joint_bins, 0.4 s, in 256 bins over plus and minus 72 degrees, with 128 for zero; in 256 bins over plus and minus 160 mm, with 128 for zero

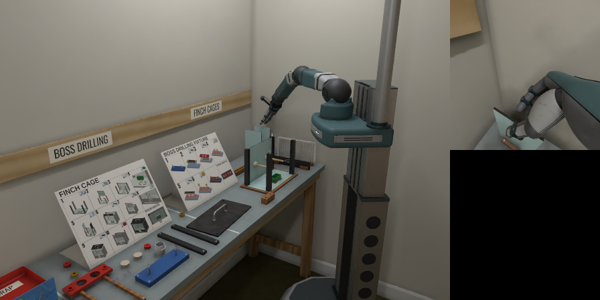R joints 76 78 45 14 53, 293 -772 226, 53 -14 -83, -43 -89 -13, 24, tips 15 7 125, 20 46 120, 5 46 118. Torso joints 859. Base. Camera 500 1540 798, 2 -95 -31, -100 -1 -2

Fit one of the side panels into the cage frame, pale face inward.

127 138 119 127 128 65 128 128 128 128 128 128 128 128 128 128 128 128 128
